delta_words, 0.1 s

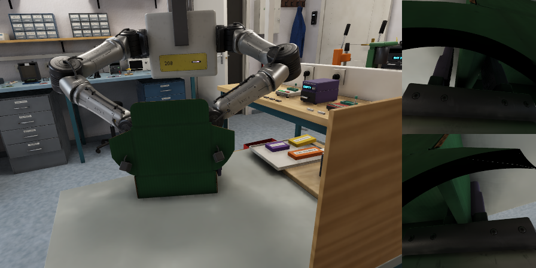R -209 405 715, 0 100 -1, -100 0 -5, 9. L 11 393 724, 0 100 0, -100 0 -5, 44. Camera 429, -2 34 94, 100 5 0

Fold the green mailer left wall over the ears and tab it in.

R right 1 down 5 away 2 tipaway 0 close 9 L right 4 down 7 away 2 close 40
